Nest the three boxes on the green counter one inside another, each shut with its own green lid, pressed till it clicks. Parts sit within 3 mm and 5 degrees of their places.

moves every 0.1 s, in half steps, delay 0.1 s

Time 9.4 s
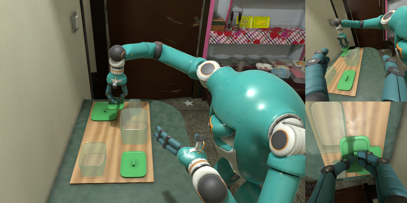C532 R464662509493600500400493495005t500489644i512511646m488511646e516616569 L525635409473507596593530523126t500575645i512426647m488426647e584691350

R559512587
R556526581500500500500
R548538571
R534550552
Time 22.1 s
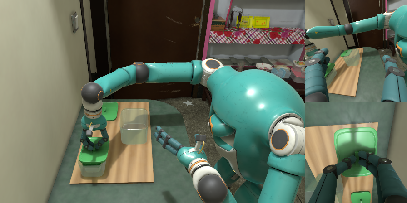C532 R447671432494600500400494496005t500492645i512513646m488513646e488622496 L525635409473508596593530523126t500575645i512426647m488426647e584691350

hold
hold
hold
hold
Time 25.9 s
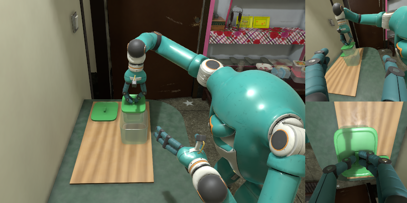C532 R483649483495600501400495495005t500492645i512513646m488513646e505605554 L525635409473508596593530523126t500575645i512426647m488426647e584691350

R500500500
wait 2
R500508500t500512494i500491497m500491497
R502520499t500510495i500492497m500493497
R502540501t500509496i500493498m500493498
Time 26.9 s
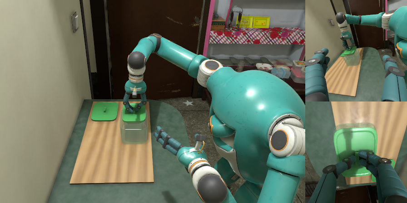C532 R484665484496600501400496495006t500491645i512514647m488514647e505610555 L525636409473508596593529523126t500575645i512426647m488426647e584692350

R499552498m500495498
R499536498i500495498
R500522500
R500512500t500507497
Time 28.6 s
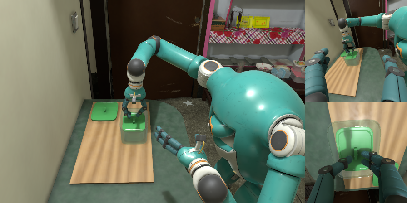C532 R482667485495600501400495495024t500480645i512522647m488522647e506610557 L525635409473507596593530523126t500575645i512426647m488426647e584691350

R439486562
R430500573
R427510576501500502500
R427516576e518496518
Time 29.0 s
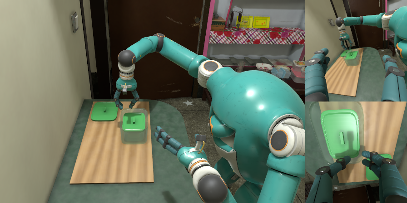C532 R469665499496600500400496495027t500478645i512522647m488522647e512610563 L525635409473508596593530523126t500575645i512426647m488426647e584691350

R428520574
R428526574499500502500
R430536573
R433544568
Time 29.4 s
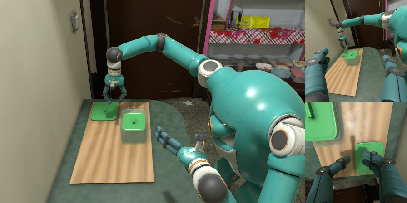C532 R454670515495600499400495495027t500478645i512522647m488522647e513611565 L525635409473508596593530523126t500575645i512426647m488426647e584691350

R439554560
R455560545
R471560529
R486546515
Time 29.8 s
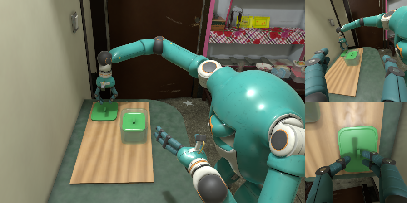C532 R443682527495600499400495495027t500478645i512522647m488522647e510616563 L525635409473508596593530523126t500575645i512426647m488426647e584691350

R495530504
R500514500
hold
hold
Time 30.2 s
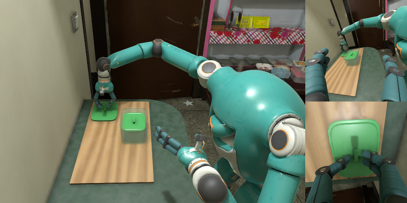C532 R441687528495600500400495495027t500478645i512522647m488522647e510618563 L525635409473508596593530523126t500575645i512426647m488426647e584691350

hold
R500508500501500502500t500504501i500494500m500494500
R499516498
R500518500501500502500t500504501i500494500m500494500
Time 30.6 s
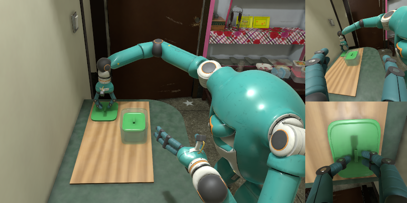C532 R442689528494600500400494495020t500481646i512518647m488518647e510618563 L525635409473508596593530523126t500575645i512426647m488426647e584691350

R500514500t500506500i500494500m500494500
R498508501t500506500i500494500m500494500
R498504499t500506500i500494500m500494500
R500504500t500506500i500494500m500497500
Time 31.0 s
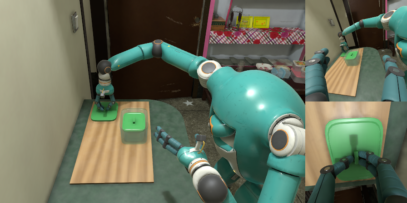C532 R441690528493600500400493495009t500487646i512512647m488512647e510619563 L525635409473508596593530523126t500575645i512426647m488426647e584691350

Rt500506499i500499499m500499499
R500506500t500504498i500495498m500495498
Rt500509495i500491496m500490496
Rt500514493i500486494m500486494
Rt500515493i500486494m500486494
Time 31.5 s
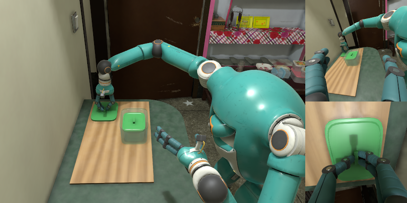C532 R441691528493600500400493495005t500489645i512511647m488511647e510619563 L525635409473508596593530523126t500575645i512426647m488426647e584691350

Rm500487495
hold
R500502500
R502490499
R502474499
R503450497
R508430493
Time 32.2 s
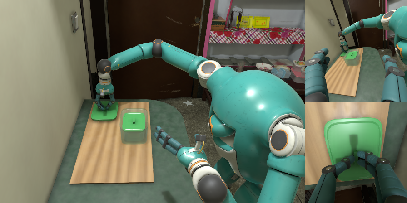C532 R441687528493600500400493495004t500489645i512511647m488511647e511617564 L525635409473508596593530523126t500575645i512426647m488426647e584691350

R516416485
R524412476e511466503
R535418464
R546430453
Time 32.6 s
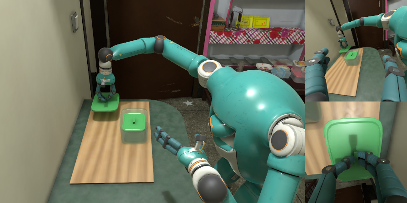C532 R445669524493600500400493495004t500489645i512511647m488511647e513610564 L525635409473508596593530523126t500575645i512426647m488426647e584691350

R556448444
R562464435
R567480430
R569490429
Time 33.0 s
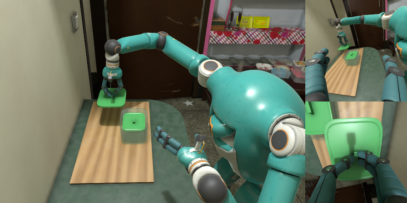C532 R458659511493600500400493495004t500489645i512511647m488511647e514608564 L525635409474508596593530523126t500575645i512426647m488426647e584691350

R569498429
R568504427
R567508430e481496479
R564514435
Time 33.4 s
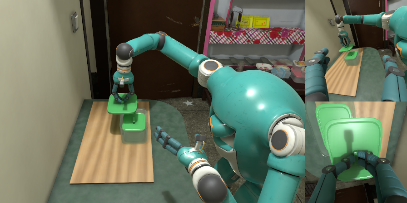C532 R472659496493600500400493495004t500489645i512511647m488511647e510608561 L525635409474508596593530523126t500575645i512426647m488426647e584691350

R554518444
R539524457
R524524474
R511520488
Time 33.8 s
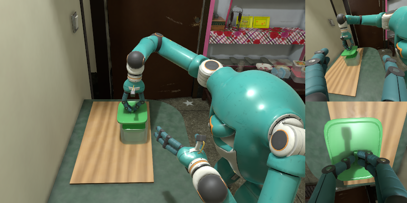C532 R483663485493600500400493495004t500489645i512511647m488511647e506609557 L525635409473508596593530523126t500575645i512426647m488426647e584691350

hold
R500504500
hold
R500500500
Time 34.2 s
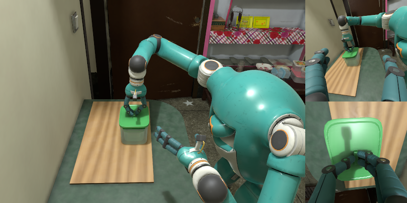C532 R484665484493600500400493495004t500489645i512511647m488511647e506610556 L525635409473508596593530523126t500575645i512426647m488426647e584691350

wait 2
R500506500501500502500
R500512500501500504500
R500514500
R500514500
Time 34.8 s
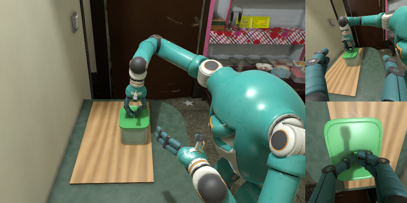C532 R483667484492600500400492495004t500489645i512511647m488511647e506610556 L525635409473508596593530523126t500575645i512426647m488426647e584691350

R498516501
R500516500
R500516500
R500522500500500500500
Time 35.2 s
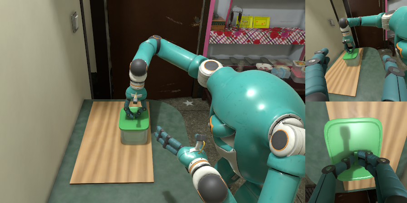C532 R483669484491600500400491495004t500490645i512511647m488511647e506611556 L525635409473508596593530523126t500575645i512426647m488426647e584691350

R498524501
hold
R498512499
R498502499
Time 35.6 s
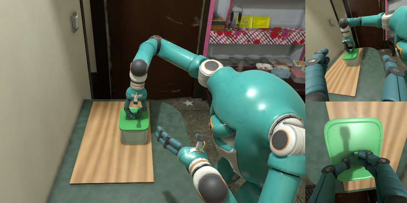C532 R484669484491600500400491495004t500490645i512511647m488511647e506611556 L525635409473507596593530523126t500575645i512426647m488426647e584691350

R500500500
R500500500
hold
hold
hold
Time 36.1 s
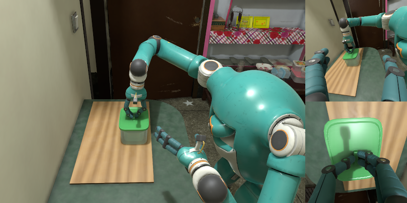C532 R483669484491600500400491495004t500489645i512511647m488511647e506611556 L525635409473508596593530523126t500575645i512426647m488426647e584691350

hold
Re494520500
Re491530498
Rt500515493i500488495m500488495e493530498 Le498502501
Rt500513494i500490496m500490496e495528497
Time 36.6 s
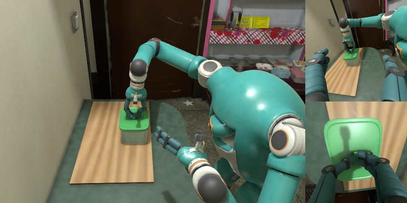C532 R483669484492600500400492495004t500489645i512511647m488511647e505616556 L525636409473508596593529523126t500575645i512426647m488426647e584692350

Rt500505498i500496499m500496499
R500500500t500499500i500501500m500501500
R500498500t500498500i500502500m500502500
R500496500t500497500i500503500m500503500
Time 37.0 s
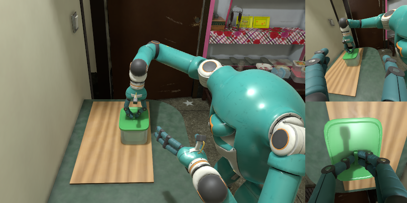C532 R483669484492600500400492495008t500487645i512512647m488512647e504618556 L525635409473508596593530523126t500575645i512426647m488426647e585691351

R500484500501500502500t500496500i500504500m500504500
R500466500499500504500t500490500i500510500m500510500
R500444500497500511500t500483500i500517499m500517499
R500426500494500521500t500480500i500519499m500520499
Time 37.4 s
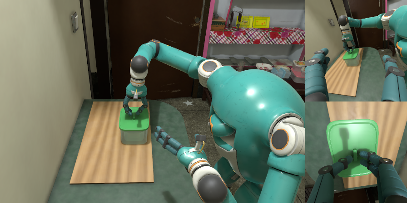C532 R483662484487599499401487495027t500477646i512522647m488522647e505615557 L525635409473508596593530523126t500575645i512426647m488426647e584691351

R500416500491500532500t500486500
R498414501488500543500i500508500m500508500
R496428499487500548500
R493446498485500548500
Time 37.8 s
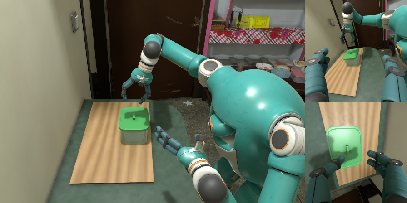C532 R482644483459591492409459497055t500464646i512535646m488536647e510608561 L525635409474507596593530523126t500575645i512426647m488426647e584691351

R493462498488500543500e523494522
R495476497491500534500e513504515
R497484484497494526500e475540485
R499486482501492518500e438596452 Le500498500
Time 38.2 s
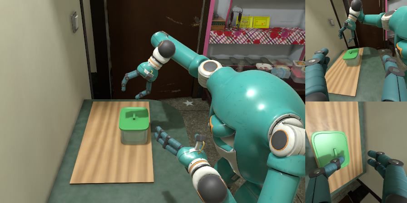C532 R480637482436576485424435499055t500463646i512536646m488536647e511610563 L525635409473508596593530523126t500575645i512426647m488426647e584691350

R496500501498500507500e431650437
R495508518494508500500e461624453
R496508516e487558479
R499500504500504500500
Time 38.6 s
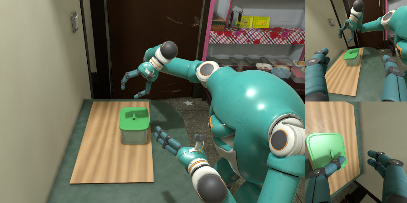C532 R480637483434573484426433502055t500463646i512536646m488536647e502633554 L525635409473508596593530523126t500575645i512426647m488426647e584691350

R500500500
hold
hold
hold
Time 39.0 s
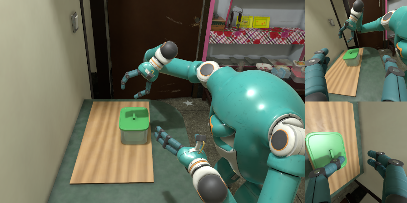C532 R480637483434573485426433502055t500463646i512536646m488536647e502632554 L525635409473508596593530523126t500575645i512426647m488426647e584691350

hold
hold
hold
hold
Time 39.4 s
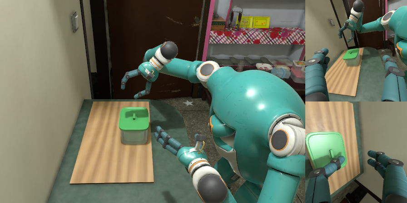C532 R480637483434573485426433502055t500463646i512536646m488536647e502632554 L525635409473508596593530523126t500575645i512426647m488426647e584691350

hold
hold
hold
hold
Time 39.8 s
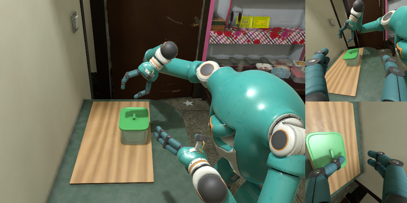C532 R480637483434573485426433502055t500463646i512536646m488536647e502632554 L525635409473508596593530523126t500575645i512426647m488426647e584691350

done
